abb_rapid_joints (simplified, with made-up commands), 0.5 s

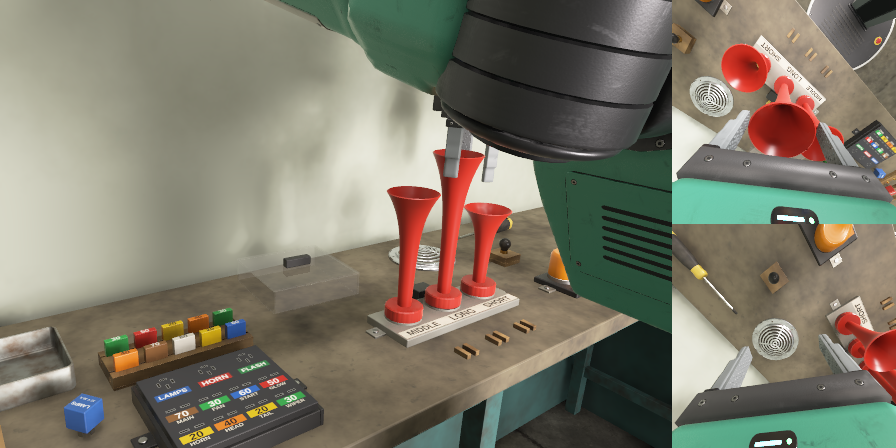R joints 81 54 -81 98 -95 93 -23, 606 -320 201, 1 0 -100, -92 39 -1, 93. L joints 104 3 -99 97 -78 81 126, 471 -119 256, 2 0 -100, -55 83 -1, 93. Torso joints 689. Base. Camera -103 508 412, 78 -55 -30, -56 -83 4
T_ROB_R: MoveAbsJ [81.4,53.7,-80.7,98.4,-95.2,92.7,-23.3], v10, fine, tool0;
T_ROB_R: g_MoveTo 93.3;
T_ROB_L: MoveAbsJ [104.1,2.7,-98.7,97.4,-78.2,80.6,126.5], v10, fine, tool0;
T_ROB_L: g_MoveTo 92.6;
Set_torso [689.0];
Set_base [0.0,0.0,0.0];

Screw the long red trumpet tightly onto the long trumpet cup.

T_ROB_R: MoveAbsJ [81.4,53.8,-80.6,98.6,-95.2,92.8,-23.1], v10, fine, tool0;
T_ROB_L: MoveAbsJ [104.8,2.9,-99.3,98.0,-77.8,79.9,137.3], v10, fine, tool0;
T_ROB_L: g_MoveTo 71.6;
